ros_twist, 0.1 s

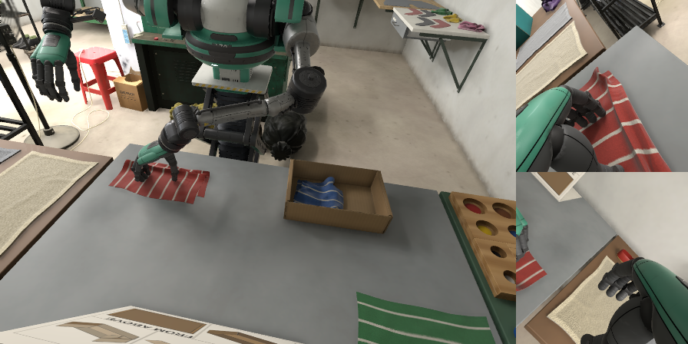R 444 -324 1012, 10 2 -99, 97 24 10, 60, tips 15 9 125, 21 85 125, 4 84 126, -13 85 122, -28 87 109. L 498 -86 815, 0 -1 -100, 0 100 -1, 66, tips 15 -6 124, 21 -87 126, 4 -87 125, -13 -88 122, -27 -90 109. Base. Camera 1057 269 1357, -76 -10 -65, -18 98 5

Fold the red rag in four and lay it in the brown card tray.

right_twist: {linear: {x: 0.000, y: 0.000, z: 0.000}, angular: {x: 0.00, y: 0.00, z: 0.00}}
right_gripper: {position: 0.060}
right_thumb: {thumb_x: 0.000, thumb_y: 0.000, thumb_z: 0.000}
right_index: {index_x: 0.000, index_y: 0.000, index_z: 0.000}
right_middle: {middle_x: 0.000, middle_y: 0.000, middle_z: 0.000}
right_ring: {ring_x: 0.000, ring_y: 0.000, ring_z: 0.000}
right_little: {little_x: 0.000, little_y: 0.000, little_z: 0.000}
left_twist: {linear: {x: 0.000, y: 0.000, z: 0.000}, angular: {x: 0.00, y: 0.00, z: 0.00}}
left_gripper: {position: 0.055}
left_thumb: {thumb_x: 0.000, thumb_y: 0.000, thumb_z: 0.000}
left_index: {index_x: 0.000, index_y: 0.000, index_z: 0.000}
left_middle: {middle_x: 0.000, middle_y: 0.000, middle_z: 0.000}
left_ring: {ring_x: 0.000, ring_y: 0.000, ring_z: 0.000}
left_little: {little_x: 0.000, little_y: 0.000, little_z: 0.000}
cmd_vel: {linear: {x: 0.000, y: 0.000}, angular: {z: 0.00}}
